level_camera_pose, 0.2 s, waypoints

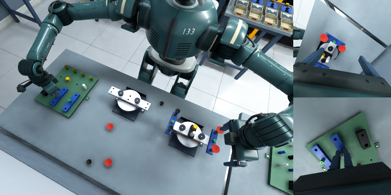R -415 703 372, 0 100 2, -76 -1 65, 12. L 310 541 97, 1 100 1, -11 1 -99, 110. Base. Camera 757, 5 89 46, 100 -6 0
R396676343500600502424499565012 L578635274501600501489501401110 B500500500

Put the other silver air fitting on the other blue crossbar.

R396677343500600502424499565000
